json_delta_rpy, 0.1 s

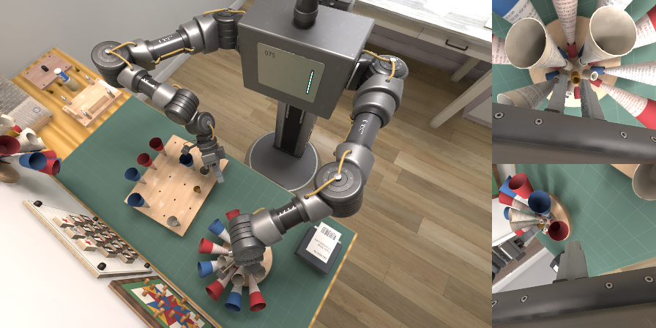R 495 -70 168, 44 49 -75, -60 -46 -66, 0. L 674 127 99, 9 -5 -99, -56 -83 -1, 21. Base. Camera 665 190 925, -32 -25 -91, -49 87 -7

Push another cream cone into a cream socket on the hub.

{"right": {"position": {"x": -6.8, "y": -9.0, "z": 3.5}, "rotation": {"roll": -2.4, "pitch": 3.3, "yaw": -1.1}, "grip": 0.03}, "left": {"position": {"x": 0.4, "y": -0.2, "z": 0.4}, "rotation": {"roll": 0.0, "pitch": -0.1, "yaw": -7.2}}}
